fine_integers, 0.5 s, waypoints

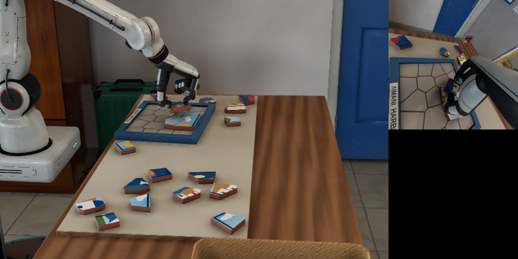R 553 125 73, -2 -2 -100, 75 66 -3, 28, tips 23 32 156, 23 100 157, 9 64 89, -14 61 79, -31 59 72. Base. Camera 847 -1635 697, -13 92 -37, 99 12 -3
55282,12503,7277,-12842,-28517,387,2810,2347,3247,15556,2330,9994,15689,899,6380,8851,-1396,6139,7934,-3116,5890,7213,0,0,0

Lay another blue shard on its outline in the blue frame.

50767,21127,6475,-4462,-31083,66,1228,2418,4668,15042,2533,8602,15158,901,6340,8872,-1420,6099,7935,-3040,5855,7261,0,1,0
